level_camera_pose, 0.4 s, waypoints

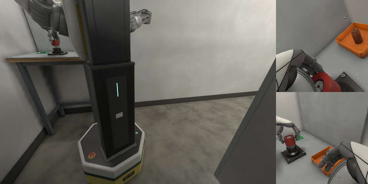R -417 -31 1141, -43 81 -40, -69 -1 72, 66, tips 12 10 134, 25 92 135, 7 92 135, -11 44 71. L -771 33 1124, 0 100 0, 2 0 -100, 63, tips 12 -11 134, 25 -90 135, 7 -90 136, -11 -91 132. Base. Camera 1022, 1 43 90, 100 -1 0
R396492535457581460431499572066t500500500i500500500m500500500r500500500 L307508531500600500502500400063t500500500i500500500m500500500r500500500 B500500500

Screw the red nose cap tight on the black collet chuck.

R396492535456581460431498572066 L307508531500600499542499409063t500501500
